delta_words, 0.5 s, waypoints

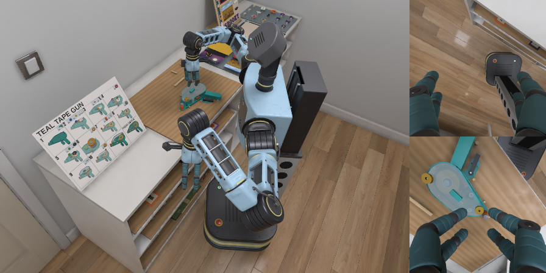R -16 895 1164, 0 100 0, 25 0 -97, 30, tips 18 -23 131, 19 23 131, -19 23 131, -19 -24 131. L 2 790 553, 0 100 0, 4 0 100, 112, tips 19 66 131, 19 -66 131, -19 -66 131, -19 66 131. Base. Camera 1064, 4 75 66, 100 -6 0

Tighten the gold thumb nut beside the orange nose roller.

R right 13 down 2 away 4 ccw 5 close 1t500500500i500500500m500500500r500500500 L right 0 tipaway 0 B500500500
